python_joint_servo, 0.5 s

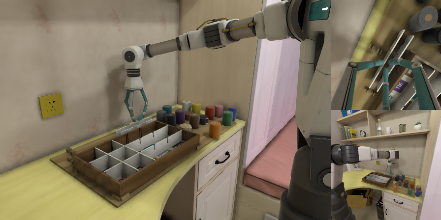R joints 78 53 -91 55 -90 76 26, 621 -451 78, 0 0 -100, -91 41 0, 18, tips 0 -16 199, 13 7 199, -13 8 199. Torso joints 390. Base. Camera 199 515 494, 26 -91 -34, -96 -28 0
arm.servo_j([1.356, 0.930, -1.584, 0.961, -1.576, 1.323, 0.454])
arm.gripper.move(0.018)
arm.move_thumb(0.000, -0.016, 0.199)
arm.move_index(0.013, 0.007, 0.199)
arm.move_middle(-0.013, 0.008, 0.199)
torso.move(0.390)
base.move(0.000, 0.000, 0.000)

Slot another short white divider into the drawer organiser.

arm.servo_j([1.303, 0.905, -1.581, 0.918, -1.571, 1.265, 0.426])
arm.gripper.move(0.004)
arm.move_thumb(0.000, -0.007, 0.199)
arm.move_index(0.006, 0.004, 0.199)
arm.move_middle(-0.006, 0.004, 0.199)
